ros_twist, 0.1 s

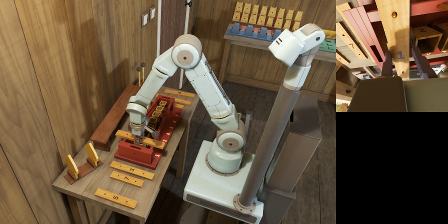R 453 75 107, 0 1 -100, 4 -100 -1, 40. Base. Camera 59 870 979, 24 -75 -62, -94 -35 5

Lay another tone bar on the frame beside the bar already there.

twist: {linear: {x: 0.004, y: -0.087, z: 0.070}, angular: {x: 0.00, y: 0.00, z: 0.00}}
gripper: {position: 0.040}
cmd_vel: {linear: {x: 0.000, y: 0.000}, angular: {z: 0.00}}
